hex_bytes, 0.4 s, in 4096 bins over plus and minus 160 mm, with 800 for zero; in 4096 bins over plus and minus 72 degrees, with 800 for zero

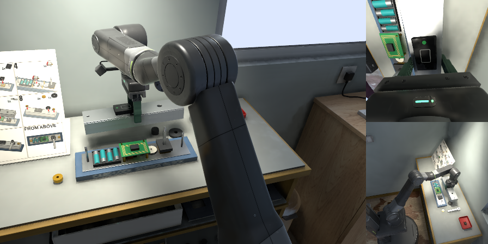R -114 488 726, 3 99 -10, -36 10 93, 68. Base. Camera 587, 4 58 82, 100 -7 0

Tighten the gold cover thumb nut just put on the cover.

89A44959A79B80383678C800800800
